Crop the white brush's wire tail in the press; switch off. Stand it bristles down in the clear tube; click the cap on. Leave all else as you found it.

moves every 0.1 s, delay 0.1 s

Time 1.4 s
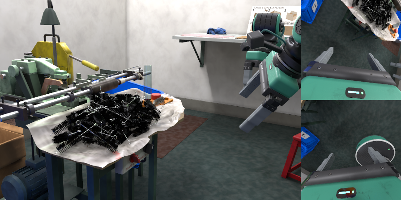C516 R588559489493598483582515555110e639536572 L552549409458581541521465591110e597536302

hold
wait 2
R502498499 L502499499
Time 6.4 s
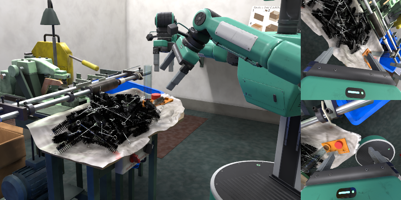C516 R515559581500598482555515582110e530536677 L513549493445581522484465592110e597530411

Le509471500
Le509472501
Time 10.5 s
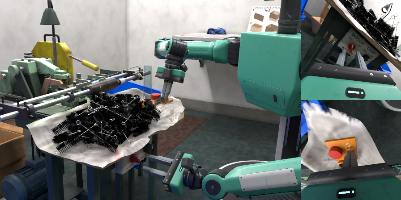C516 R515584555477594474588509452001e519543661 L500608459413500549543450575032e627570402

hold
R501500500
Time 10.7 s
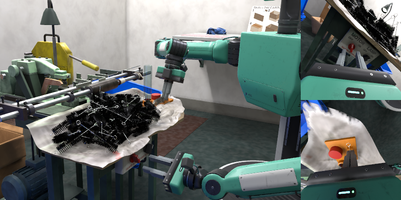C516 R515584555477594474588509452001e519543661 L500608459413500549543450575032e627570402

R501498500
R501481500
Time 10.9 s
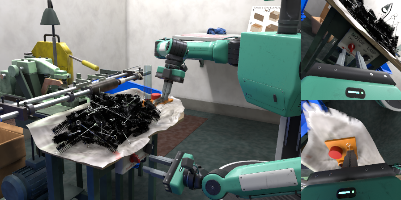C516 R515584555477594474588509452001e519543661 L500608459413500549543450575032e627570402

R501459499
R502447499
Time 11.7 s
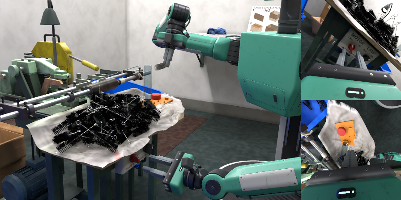C516 R515546555477594474588509453001e517526656 L500607459413500549543450575032e627570402

R461488506506500498500 L500499501500500500496
R453498508507500498500 L494499505
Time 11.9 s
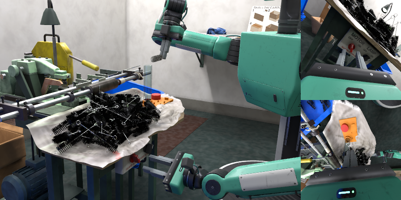C516 R510540555477595476588509453001e516523654 L500607459413500549543450575032e627570402

R449502510508500498500 L487497509
R448503510508500498500 L485497511500499500500
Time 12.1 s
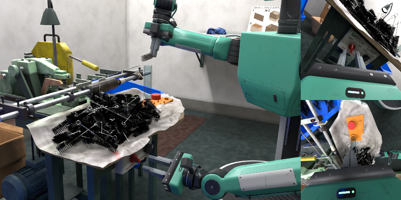C516 R500539557480596481588510453001e515524652 L498608459413500549543450575028e626571402

R448503509508500499500e497489488 L485497509
R448503509508500499500e497484485 L487498508
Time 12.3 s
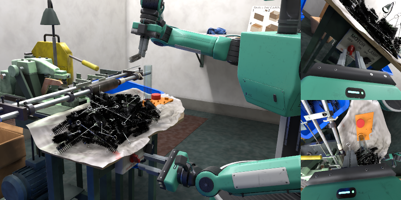C516 R488540559482598487588510454001e514524650 L495607462413500549542450576028e623572404

R447501510508500499500e496485482 L489498508
R447502510508500498500e495485477 L493500505
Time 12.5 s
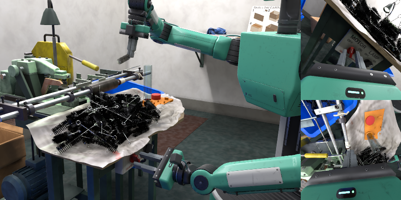C516 R477540561483598493589512455001e514520647 L492607464413500549542450576028e620573405

R448502509508500499500e494487473 L498499502500500500480
R447502509508500499500
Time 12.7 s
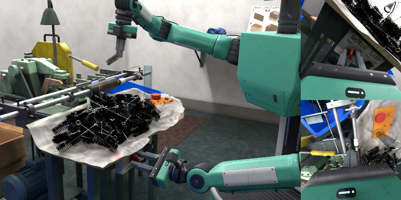C516 R465541563486599499589512456001e513517642 L490607465413500549542450576028e619574406

R447501509508499499500
R447502509508499499500
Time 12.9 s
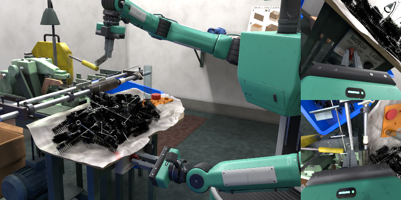C516 R453541565488599505589513457001e511515635 L490607465413500549542450576009e618574406

R448502509508500499500 L500500500
R466501506505500500500 L500500500500500500497
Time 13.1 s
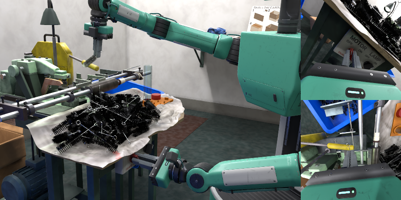C516 R442542567490599510590514458001e509514626 L490607465413500549542450576009e619574406

R487500503 L500500500500500501505
hold
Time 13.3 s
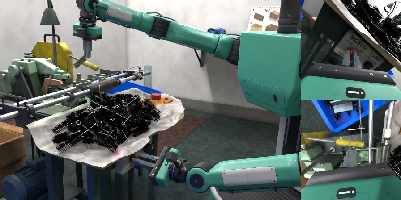C516 R433542568491599514590514459001e508513617 L490607465413500549542450576009e619574406

hold
hold
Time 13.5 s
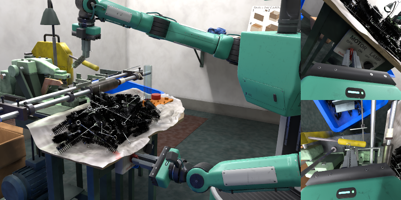C516 R433542569490598515590515459001e508513617 L490607465413500549542450576009e619574406

hold
R498508493506500497500
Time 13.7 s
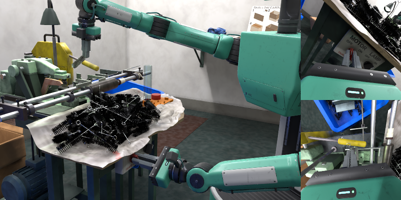C516 R433542569490598515590515459001e508513617 L490607465413500549542450576009e619574406

R495516487511501495500
R494519484511501495500 L500500500501500500500
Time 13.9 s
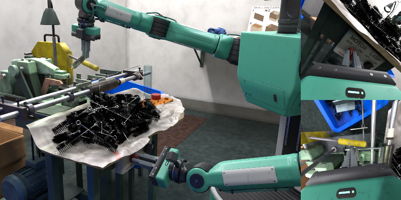C516 R432543568492598518590515459001e508513613 L490607465413500548542451576009e619574406

R495518489507500497500
R496517491
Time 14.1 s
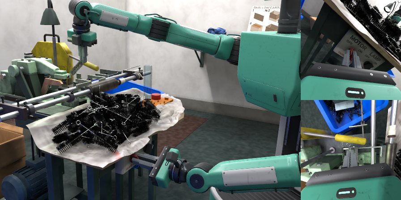C516 R430548564496596526590515460001e508515602 L490607465413500549542450576009e619574406

R497516492499500501500
R497513494495500503500 L500500500
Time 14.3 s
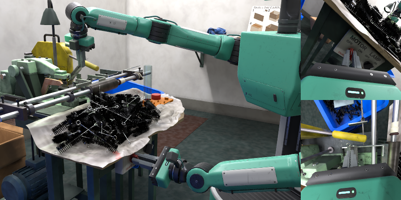C516 R429552562497596528591515460001e508517596 L490607465413500548542450576009e619574406

R498511497492500505500
R499511499489500506500
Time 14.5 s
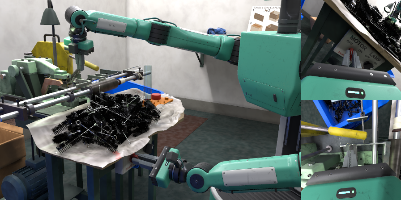C516 R428555560495597525590515460001e508518598 L490607465413500548542450576009e619574406

R501510499488500506500
R501510500489500506500
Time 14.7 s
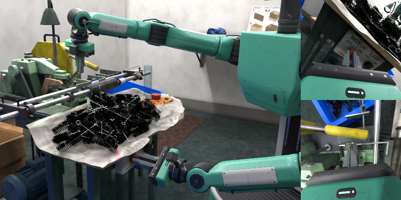C516 R428557560491598518590516458001e507520605 L490607465413500548542450576009e619574406

R501509500489500506500
R500508499490500505500
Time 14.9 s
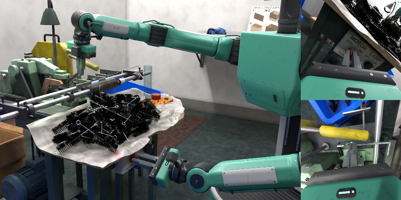C516 R428560560486599510589517457001e506522613 L490607465412500548542450576009e619574406

R500506499493500504500
R501503499496500502500
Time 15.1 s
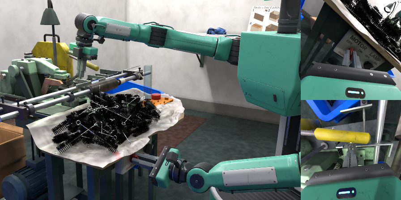C516 R428562560482598503588517456001e506524620 L490607465412500548542450576009e619574406

hold
hold
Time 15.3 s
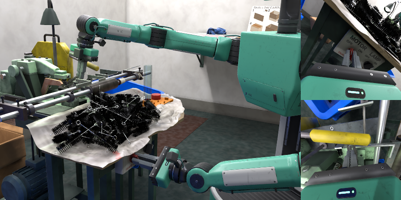C516 R428563559480598499588517455001e506525622 L490607465412500548542450576009e619574406

hold
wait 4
L500500500483500510500
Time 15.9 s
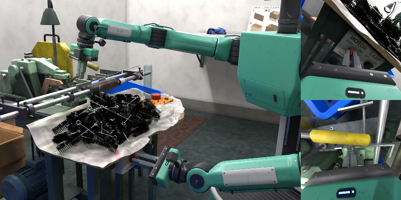C516 R428563559480598499588517455001e506525622 L490607465412500548542450576009e619574406

L500500500466500519500
L500500500460500523500
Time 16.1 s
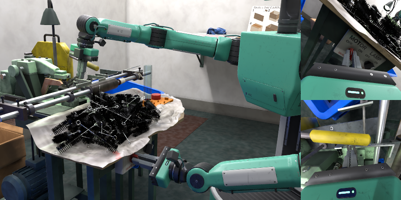C516 R428563559480598499588517455001e506525622 L490607465412500548544460580009e619575406

L500500500458500524500e505519506
L500500500458500524500e507523508
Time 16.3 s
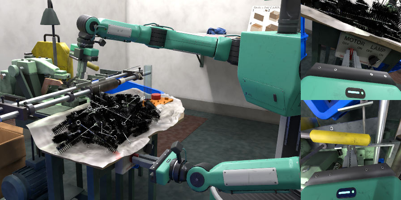C516 R428562559480598499588517455001e506525622 L490607465413500549548493587009e621578407

L500500499462500522500
L499500499476500514500
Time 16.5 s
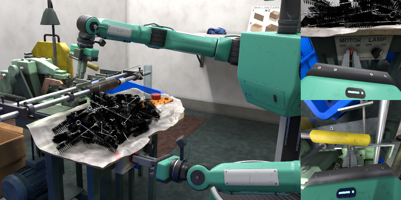C516 R428563559480598499588517455001e506525622 L490607465413500549547529584009e623583409

L499500498
R501497500
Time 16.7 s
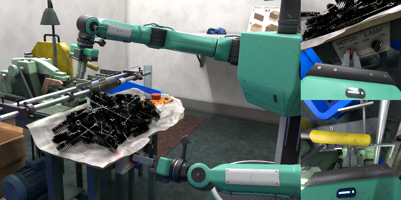C516 R428563559481598500588517455001e506525622 L490607465413500548542550576009e624587410

L499500498501500499500
L499500499515500491500
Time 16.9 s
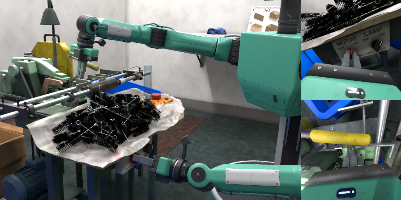C516 R428562559480598499588517455001e506525622 L490607465413500549542550576009e624587410

L499500499532500482500
L499500499540500477500
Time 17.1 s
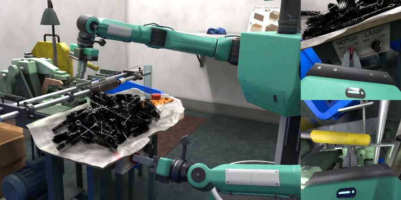C516 R428562559480598499588517455001e506525622 L490607465413500549544541580009e624587410

L499500499542501476500
L500500499542501476500
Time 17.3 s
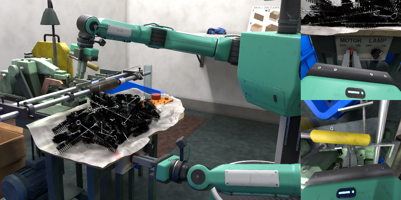C516 R428562559480598499588517455001e506525622 L490607465412499548548508587009e623585409

L500500499539501477500
L500500500525501485500
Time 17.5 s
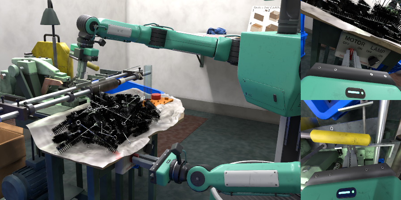C516 R428562559480598499588517455001e506525622 L490607465412499548546472584009e622582408

L500500500
hold
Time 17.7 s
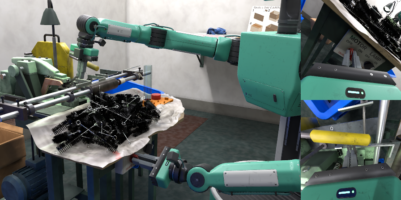C516 R428562559480598499588517455001e506525622 L490607465412500548542450576009e621580408

hold
R501494501505500497500 L500500500501500499521
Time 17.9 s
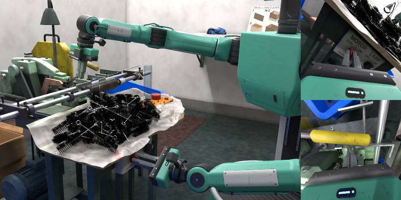C516 R428562559480598499588517455001e506525622 L490607465412500548542450576009e621579407

R501490502510500495500
R502488500512500494500
